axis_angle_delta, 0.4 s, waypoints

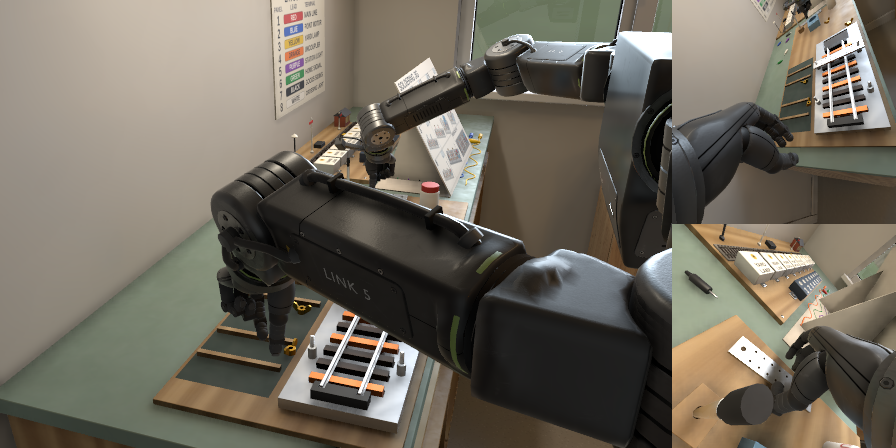R 543 -509 31, 0 0 -100, 11 -99 0, 22, tips 13 15 91, 14 64 92, 5 36 62, -8 34 55, -18 33 50. L 453 301 173, 0 1 -100, -58 82 1, 16, tips 13 -25 105, 20 -53 105, 5 -53 105, -9 -34 55, -18 -33 50. Base. Camera 248 750 514, 27 -87 -41, -96 -30 0

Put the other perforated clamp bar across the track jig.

right position: 0.1 0.2 -2.3; gripper: 2.2; thumb: 0.0 0.1 0.0; index: 0.0 -0.1 0.0; middle: 0.0 0.0 0.0; ring: 0.0 0.0 0.0; little: 0.0 0.0 0.0
left position: 0.0 0.0 0.0; thumb: 0.0 0.0 0.0; index: 0.0 0.0 0.0; middle: 0.0 0.0 0.0; ring: 0.0 0.0 -0.1; little: 0.0 0.0 0.0
base: 0.0 0.0 0.0
